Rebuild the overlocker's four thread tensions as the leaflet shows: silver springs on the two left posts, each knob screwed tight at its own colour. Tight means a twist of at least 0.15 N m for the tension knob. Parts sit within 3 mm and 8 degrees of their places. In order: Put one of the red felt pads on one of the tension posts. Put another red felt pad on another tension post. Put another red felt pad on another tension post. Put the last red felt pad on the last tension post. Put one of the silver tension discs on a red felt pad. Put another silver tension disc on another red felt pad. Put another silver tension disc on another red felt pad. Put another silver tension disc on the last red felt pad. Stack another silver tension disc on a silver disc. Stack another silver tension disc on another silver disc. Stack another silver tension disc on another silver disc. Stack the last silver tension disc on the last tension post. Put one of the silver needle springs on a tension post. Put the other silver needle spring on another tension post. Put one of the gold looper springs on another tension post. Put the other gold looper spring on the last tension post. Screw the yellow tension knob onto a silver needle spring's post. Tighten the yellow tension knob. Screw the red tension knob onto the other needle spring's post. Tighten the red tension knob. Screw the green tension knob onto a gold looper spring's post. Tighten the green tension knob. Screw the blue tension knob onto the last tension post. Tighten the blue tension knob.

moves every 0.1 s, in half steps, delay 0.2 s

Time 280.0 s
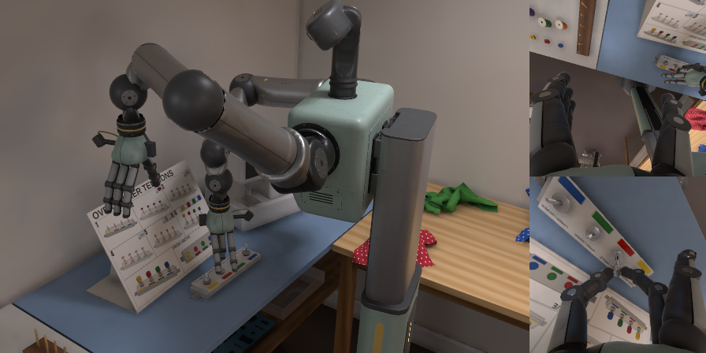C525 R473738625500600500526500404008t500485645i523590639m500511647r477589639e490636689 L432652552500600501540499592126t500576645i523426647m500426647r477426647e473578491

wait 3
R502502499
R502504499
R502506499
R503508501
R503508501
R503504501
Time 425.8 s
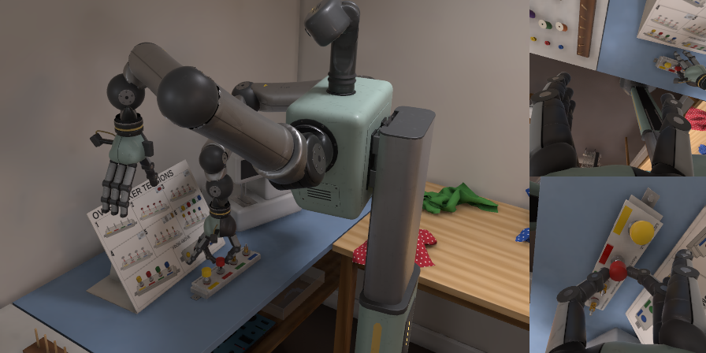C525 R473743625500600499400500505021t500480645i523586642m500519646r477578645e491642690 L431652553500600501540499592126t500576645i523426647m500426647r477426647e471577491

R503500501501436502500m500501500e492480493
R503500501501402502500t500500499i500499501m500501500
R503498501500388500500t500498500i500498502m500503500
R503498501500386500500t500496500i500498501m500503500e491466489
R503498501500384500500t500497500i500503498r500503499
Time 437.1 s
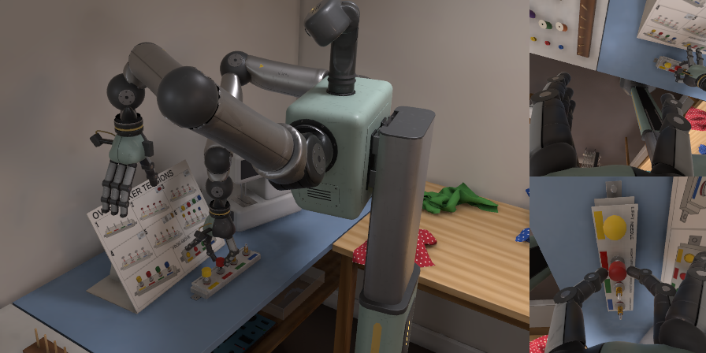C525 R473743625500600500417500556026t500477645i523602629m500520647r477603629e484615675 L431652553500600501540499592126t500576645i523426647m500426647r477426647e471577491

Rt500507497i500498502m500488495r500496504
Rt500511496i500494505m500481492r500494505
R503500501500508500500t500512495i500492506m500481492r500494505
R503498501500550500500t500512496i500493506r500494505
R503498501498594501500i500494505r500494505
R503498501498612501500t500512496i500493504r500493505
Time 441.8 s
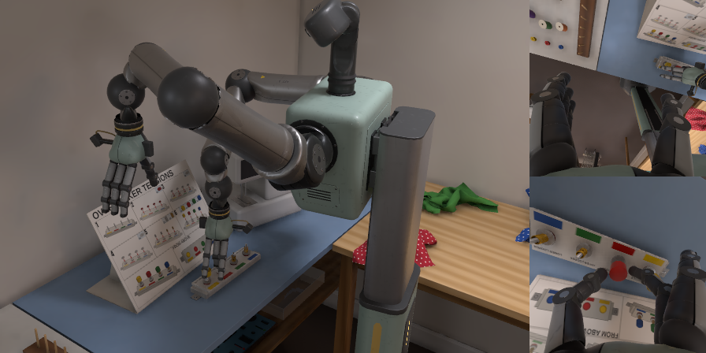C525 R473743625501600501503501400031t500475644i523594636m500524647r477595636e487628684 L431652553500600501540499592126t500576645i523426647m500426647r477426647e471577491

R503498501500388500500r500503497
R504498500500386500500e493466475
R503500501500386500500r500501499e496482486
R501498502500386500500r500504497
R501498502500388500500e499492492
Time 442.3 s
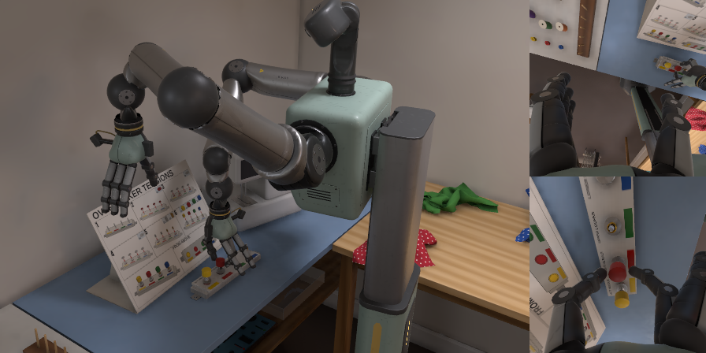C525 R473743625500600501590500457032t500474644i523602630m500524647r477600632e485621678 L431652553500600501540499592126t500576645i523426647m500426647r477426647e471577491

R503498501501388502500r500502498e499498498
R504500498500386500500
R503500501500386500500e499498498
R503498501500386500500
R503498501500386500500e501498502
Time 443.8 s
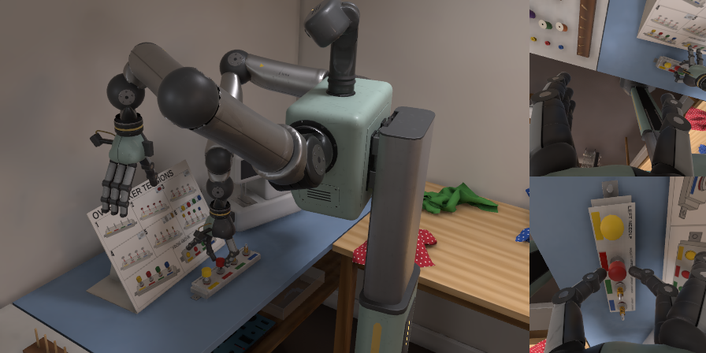C525 R473743625500600500418500558032t500474644i523602630m500524647r477603629e484614673 L431652553500600501540499592126t500576645i523426647m500426647r477426647e471577491

R503500501t500501500m500498500
Rt500504500m500495500
hold
Rt500504500m500495500
Rt500504500m500495500
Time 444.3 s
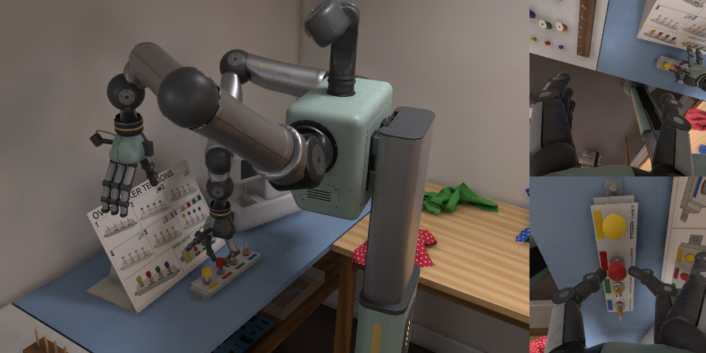C525 R473743625500600500417500556029t500475644i523602630m500522647r477603629e484614673 L431652553500600501540499592126t500576645i523426647m500426647r477426647e471577491

Rt500499500m500499499
Rt500507498i500498502m500487495r500497503
Rt500516494i500494505m500475488r500494505
R503498501500508500500t500522491m500467483r500494505
R502498499500544500500t500521491i500494505r500494505e502522519
R503496501498586501500t500522491i500494505m500468484r500494505e507548541
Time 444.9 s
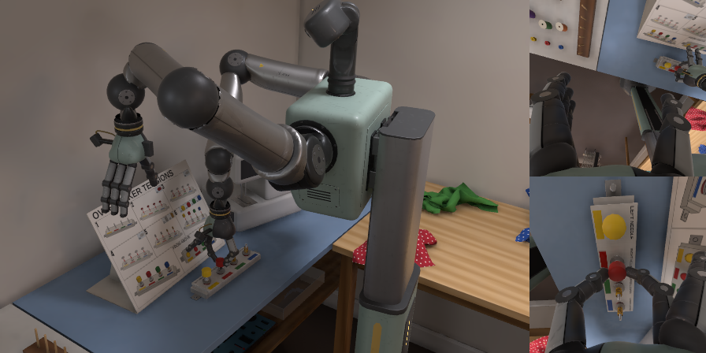C525 R473743625500600500418500557020t500479644i523599632m500517646r477599632e484614673 L431652553500600501540499592126t500576645i523426647m500426647r477426647e471577491

R503496501498604501500i500493505r500494505
R503496501498608501500i500493505r500493505
R502496499500606500500
R502496499500606500500t500522490i500496503
R502496499500608500500r500498501
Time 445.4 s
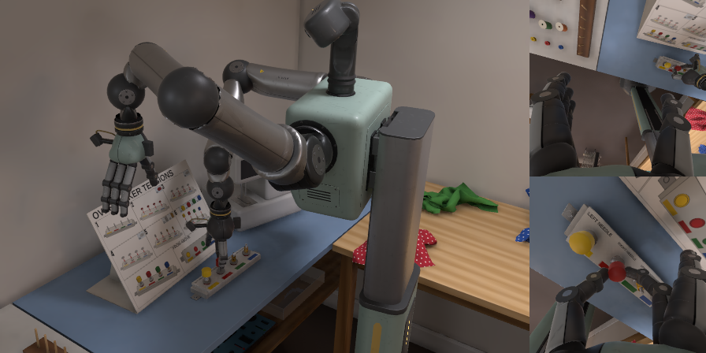C525 R473743625499600500487500599019t500479644i523590639m500516646r477591639e486623681 L431652553500600501540499592126t500576645i523426647m500426647r477426647e471577491

R502496499498606501500i500499501r500498501
R501496502498608501500i500501499r500497501
R501496502498608501500r500497502
R501498502500608500500r500496502
R501498502500606500500r500495502e503516501
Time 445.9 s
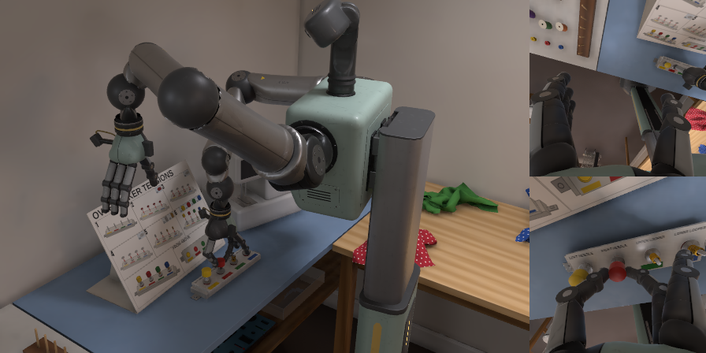C525 R473743625500600500577500564019t500480644i523586642m500517646r477586641e488632686 L431652553500600501540499592126t500576645i523426647m500426647r477426647e471577491

R501496502500606500500r500498501
R501498502498608501500r500497501e506516508
R501498502498606501500r500496502
R501496502501606502500r500497501e504514505
R501496502501606502500r500497501e501508497
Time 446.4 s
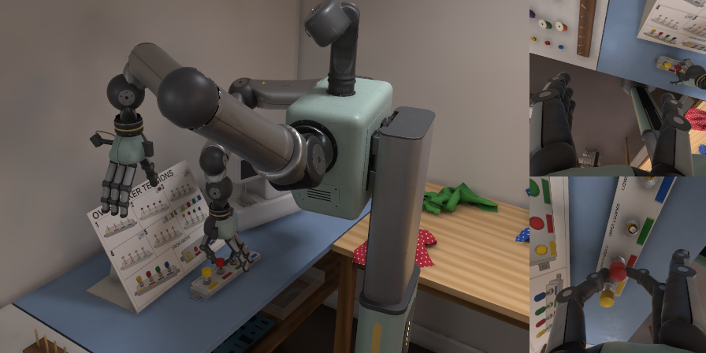C525 R473743625501600500591499458019t500480644i523584643m500517646r477580644e490640688 L431652553500600501540499592126t500576645i523426647m500426647r477426647e471577491

R503498501500602500500e497490499
R503498503500588500500
R503496503500570500500
R503496501500562500500e503508503
R503498501500562500500e496486495
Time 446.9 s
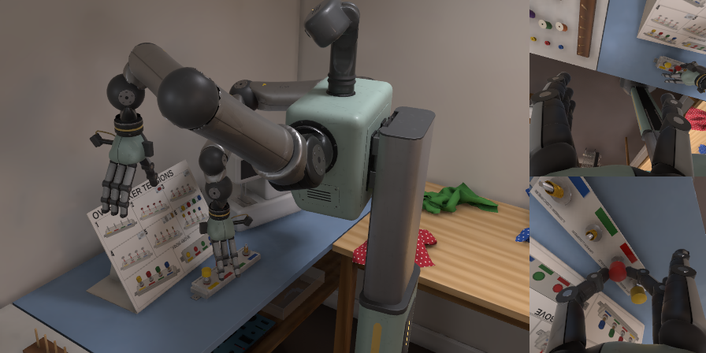C525 R473743625501600500533500405019t500480644i523584643m500517646r477577645e490640688 L431652553500600501540499592126t500576645i523426647m500426647r477426647e471577491

R503498501500562500500
R503496501501562502500
R503496503500562500500e503508501
R503496503500558500500e495486494
R503498501500498500500e500500500
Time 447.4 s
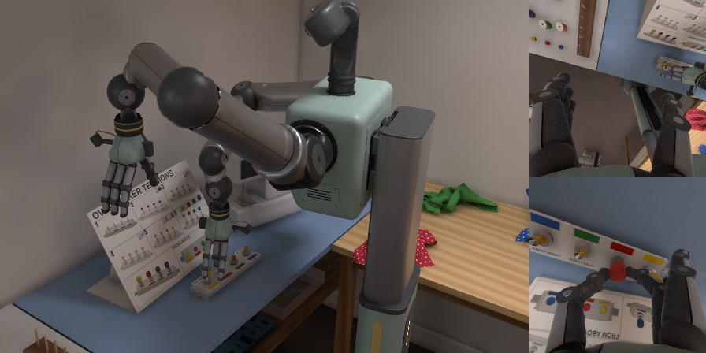C525 R473743625500600500475500403019t500480644i523584643m500517646r477579645e490641689 L431652553500600501540499592126t500576645i523426647m500426647r477426647e471577491

hold
hold
hold
hold
Rt500519492m500471486
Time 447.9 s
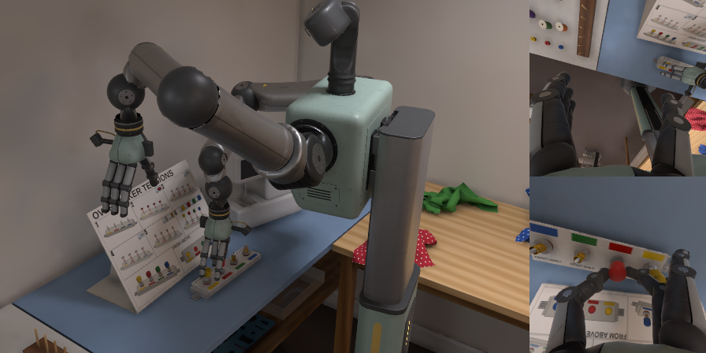C525 R473743625501600499470499405019t500480644i523584643m500517646r477579644e491642689 L431652553500600501540499592126t500576645i523426647m500426647r477426647e471577491

Rt500509497i500502499m500486495r500499500
Rt500499500i500501500m500500501r500500501
Rm500501500r500500501
Rr500499500
Rt500500499i500499500m500500499r500501499
Rt500498500i500503498m500502500
Rt500494500i500506497m500507500r500506497
Rt500492500i500512492m500509500r500513492
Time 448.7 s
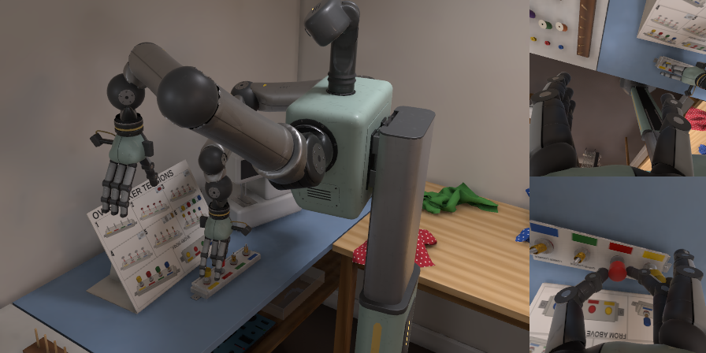C525 R473743625501600499470500404024t500478644i523584643m500519646r477580644e490642689 L431652553500600501540499592126t500576645i523426647m500426647r477426647e471577491

Rt500495501i500510493m500506500r500514492
Rt500498500i500509493m500502500r500513491
Ri500507494r500510492
R503496501r500507494
R503484501i500504496
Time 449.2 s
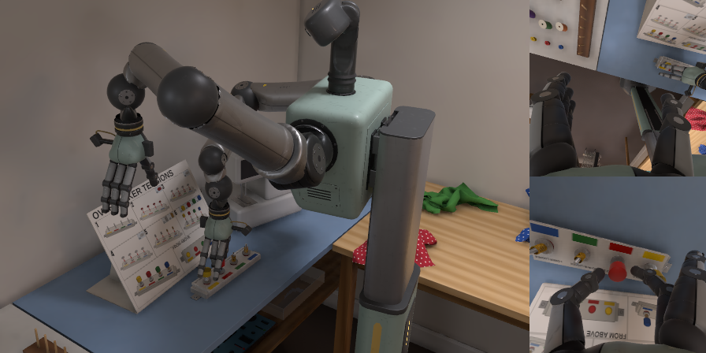C525 R473743625501600500470500404037t500472645i523598633m500527647r477597633e490642689 L431652553500600501540499592126t500576645i523426647m500426647r477426647e471577491

R503466503e497470503
R523454522i500505495e505446520
R549452550e524442553
R570466574
R581486588500498500500
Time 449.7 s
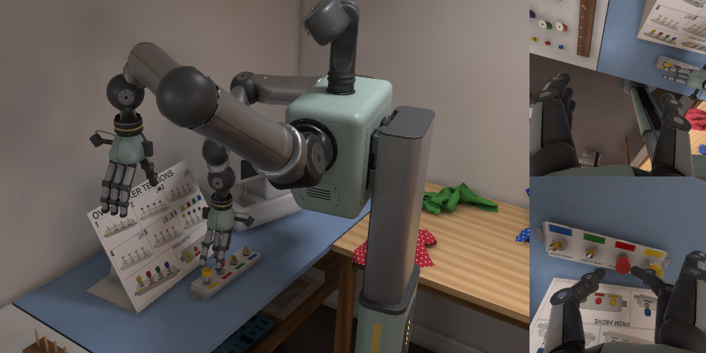C525 R476736628501600500470500404037t500472645i523598634m500527647r477602629e491635691 L431652553500600501540499592126t500576645i523426647m500426647r477426647e471576491

R584496594
R585500591e583492588
R584502589e593492581
R587504590
R585508591
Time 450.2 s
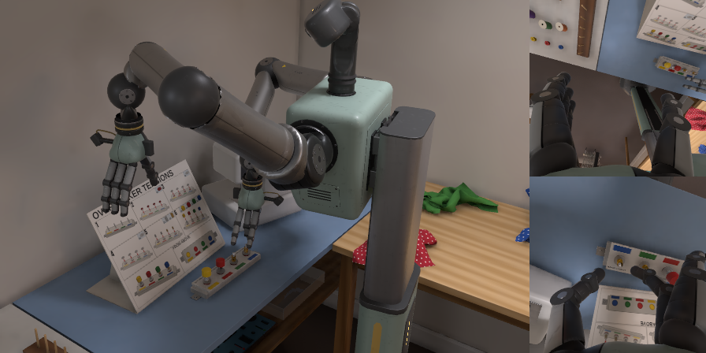C525 R497733652500600499471499404037t500472645i523598633m500527647r477602629e509630714 L431652553500600501540499592126t500576645i523426647m500426647r477426647e471577491

R581510593
R582514595
R582514595
R584510589503500501500
R589504585
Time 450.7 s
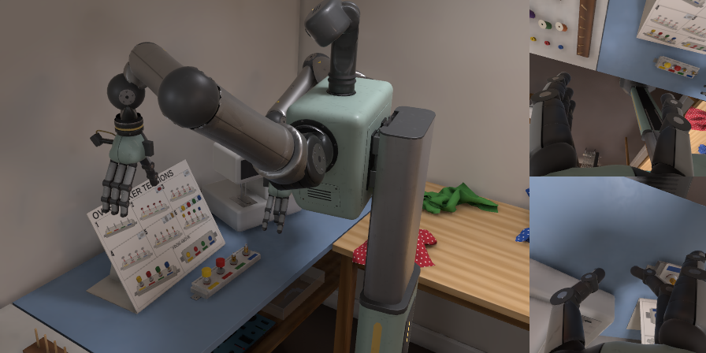C525 R520736678500600499471499404037t500472645i523598633m500527647r477602629e547631735 L431652553500600501540499592126t500576645i523426647m500426647r477426647e471577491

R598502577
R604500565
R612500559502498499500e675494426
R614500554
R610498560
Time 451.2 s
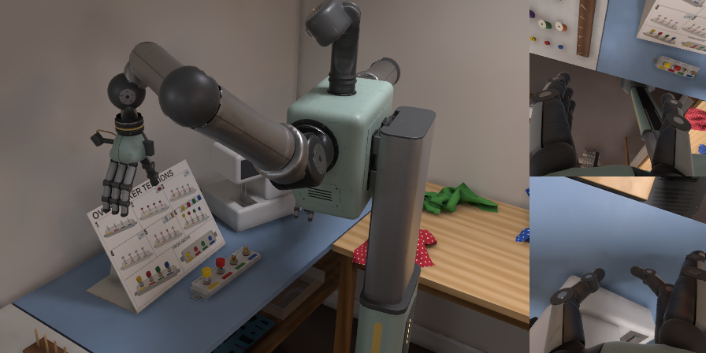C525 R546737699500600499472499404037t500472645i523598633m500527647r477602629e600633730 L431652553500600501540499592126t500576645i523426647m500426647r477426647e471577491

R600498571e607484406
R581498588e565488431
R561500602e532492468
R538500614e502498499
R514500619e478508523
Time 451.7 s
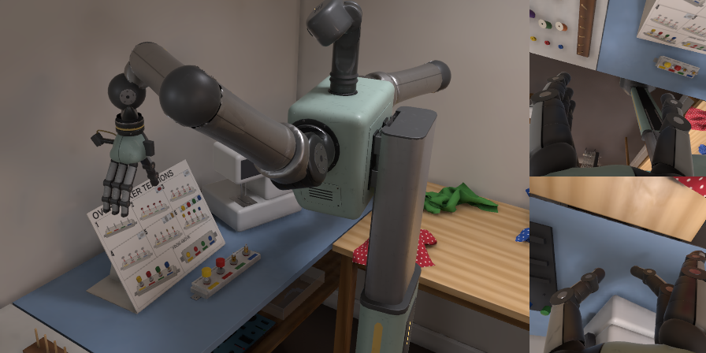C525 R571737719499600500472499404037t500472645i523598633m500527647r477602629e633628707 L431652553500600501540499592126t500576645i523426647m500426647r477426647e471577491

R491498620
R470498614502500499500
R451498610
R439498602
R432496598
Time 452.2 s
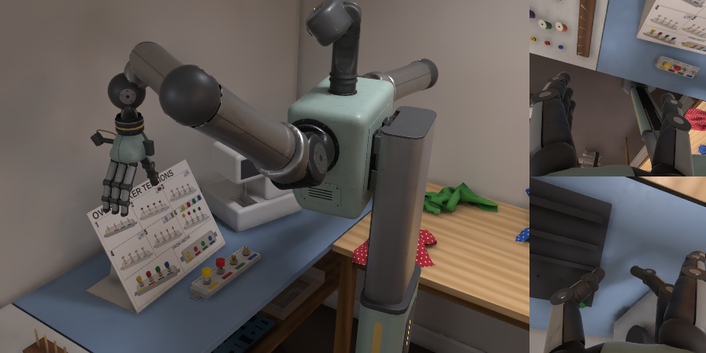C525 R570737751500600499472499404037t500472645i523598633m500527647r477602629e626629714 L431652554500600501540499592126t500576645i523426647m500426647r477426647e471577491

R430496597
R430498593
R433502589
R447518572
R466538546
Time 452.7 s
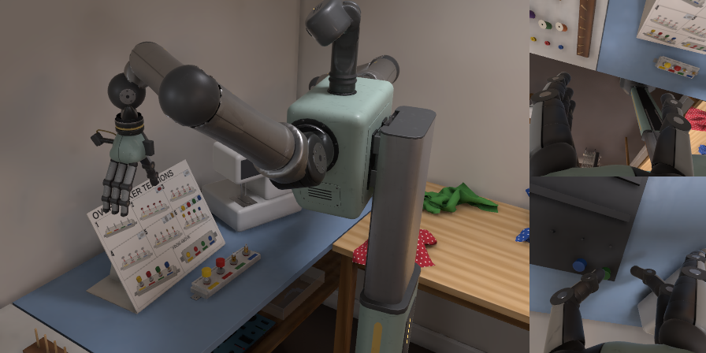C525 R551737779500600499472499404037t500472645i523598633m500527647r477602629e599631731 L431652554500600501540500592126t500576645i523426647m500426647r477426647e471577491

R484542523
R496532506
R504516498
R503504497
hold
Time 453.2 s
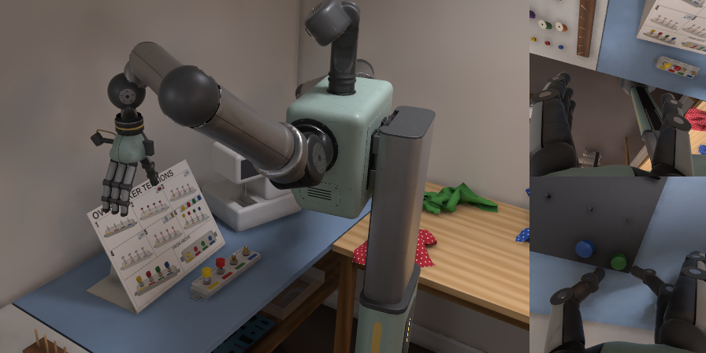C525 R544747788500600500472500404037t500472645i523598633m500527647r477602629e580636736 L431652554500600501540500592126t500576645i523426647m500426647r477426647e471577491

hold
hold
hold
hold
R501496493
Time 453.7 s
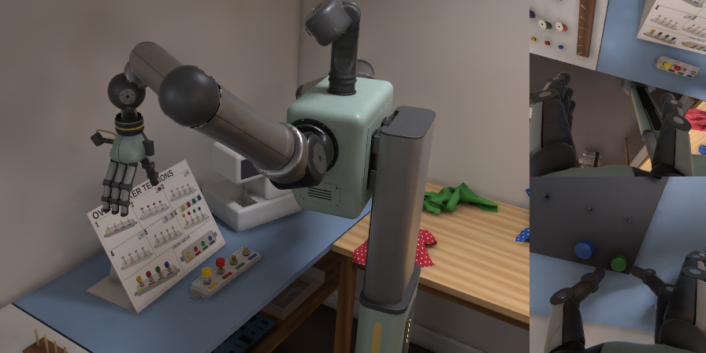C525 R544747788500600500472500404037t500472645i523598633m500527647r477602629e580636735 L431652554500600501540500592126t500576645i523426647m500426647r477426647e471577491

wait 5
R501496497
hold
hold
hold
R501508497e488498503
R499520498
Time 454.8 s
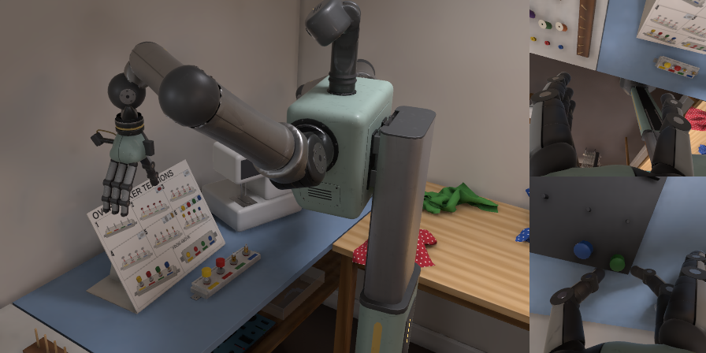C525 R544747788500600500472500404037t500472645i523598633m500527647r477602629e581636735 L431652554500600501540500592126t500576645i523426647m500426647r477426647e471577491

R497522497
R500520496500502500500
R501516497
R501510497
hold
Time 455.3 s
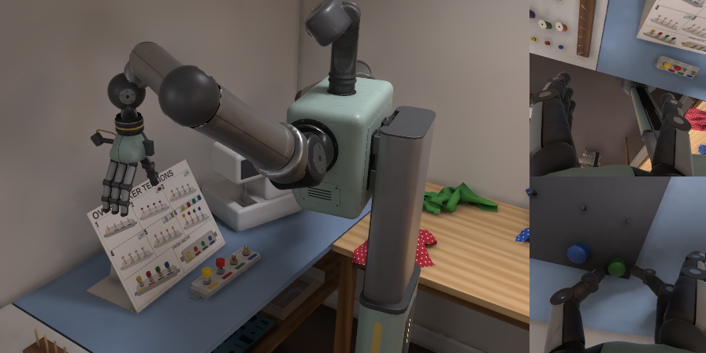C525 R544752788500600500472500404037t500472645i523598633m500527647r477602629e578637736 L431652554500600501540499592126t500576645i523426647m500426647r477426647e471577491

hold
hold
Rt500503500m500496500
Rt500504500m500495500
Rm500495500
Rt500504500m500495500
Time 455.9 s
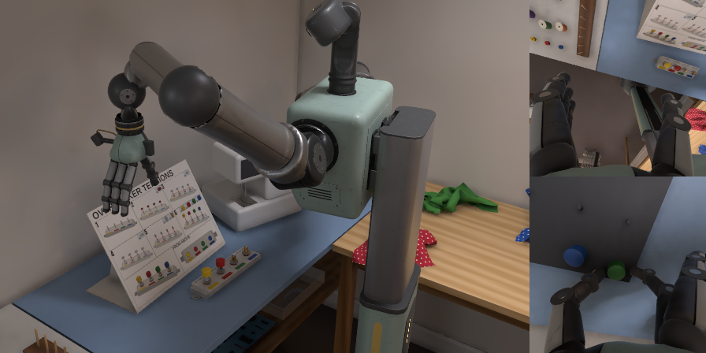C525 R544753787500600500472500404034t500473645i523598633m500525647r477602629e577637736 L431652554500600501540499592126t500576645i523426647m500426647r477426647e471577491

Rt500504500m500495500
Rt500504500m500495500
Rt500504500m500495500
Rt500501500m500496499
Rt500504499i500503498m500491497r500496503
Rt500508497i500499501m500487494r500494505
R501496497i500495504r500494505
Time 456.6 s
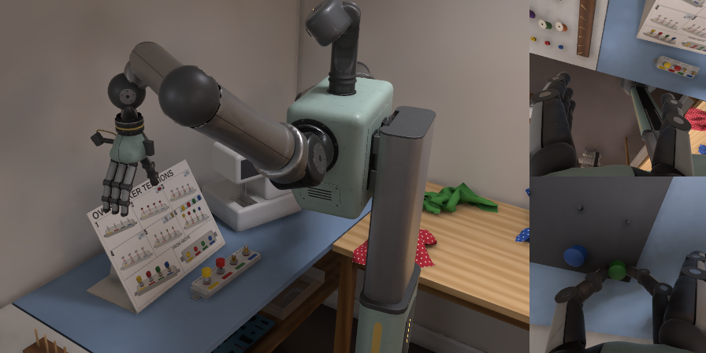C525 R544753787500600500472500404024t500478645i523598633m500519647r477602629e577637736 L431652554500600501540500592126t500576645i523426647m500426647r477426647e471577491

R501492497t500510497i500493505m500487495r500494505
R502480499t500509497i500493505r500494505
R501464497500498500500i500495503r500493505
R508444488500488500500i500494504r500493504
R520424471500474500500i500494504r500493504
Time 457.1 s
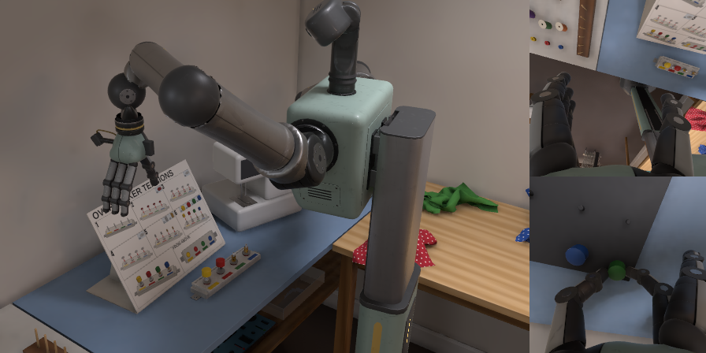C525 R544751788500600500472500404022t500478645i523591638m500517646r477593637e579636736 L431652554500600501540500592126t500576645i523426647m500426647r477426647e471577491

R542432446500462500500i500494503r500493504
R562462419500452500500i500497502r500493504
R574488401500446500500
R575498398500444500500i500497501m500488496r500496502
R570498398500444500500i500499500r500497501e595496442
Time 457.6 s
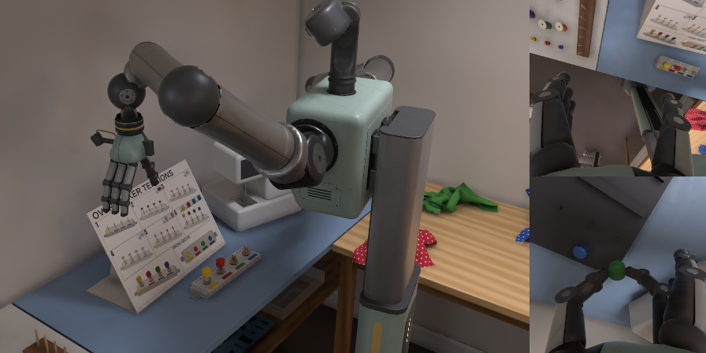C525 R552737777500600500499500400021t500478645i523584643m500517646r477584642e599631731 L431652554500600501540499592126t500576645i523426647m500426647r477426647e471577491

R569500394499444498500e587496439
R560500390497444499500i500498501r500498501e577490437
R549498384498444501500e567486439
R527498380500444500500e550482449
R504500378500444500500e531486466
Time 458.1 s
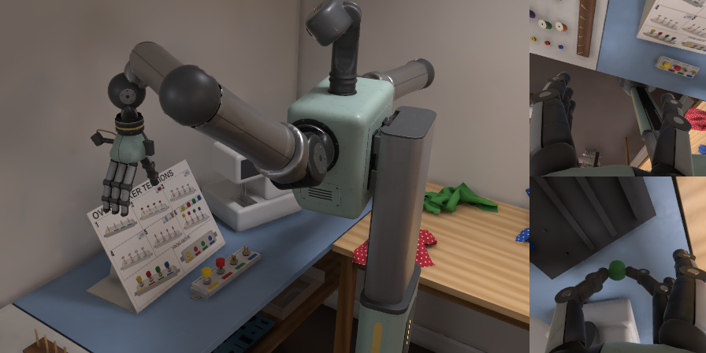C525 R573737745500600500555500417022t500478644i523582643m500518646r477579645e629628711 L431652554500600501540499592126t500576645i523426647m500426647r477426647e471577491

R479500380498444501500e510492489
R456498384498444501500e486496517
R433498399500444500500e455506551
R413500419499446498500e417522579
R398500434497446499500e382528595
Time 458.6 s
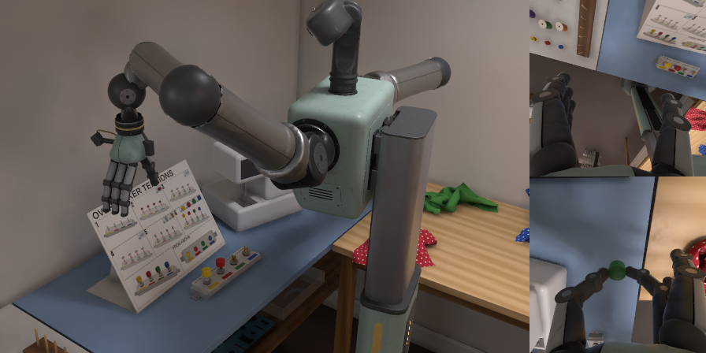C525 R570737716499600500588501453022t500478644i523580644m500518646r477578645e632626708 L431652553500600501540499592126t500576645i523426647m500426647r477426647e471576491

R388498445498444501500
R390500442498444501500
R392496437500446500500
R401496426500444500500
R409496414500444500500e313518523
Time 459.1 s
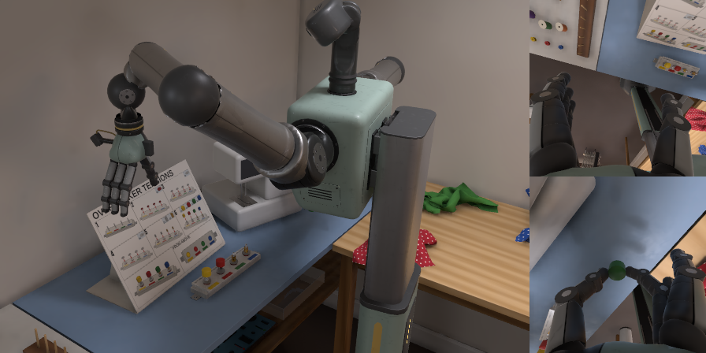C525 R542737697500600499600500504022t500478644i523580644m500518646r477578645e599632731 L431652554500600501540500592126t500576645i523426647m500426647r477426647e471577491

R416492406500444500500e312516501
R419486403499444503500e317508479
R421484402498444501500e319492459 Le499500503
R421484406500444500500e330478438
R416486406500444500500e350484429
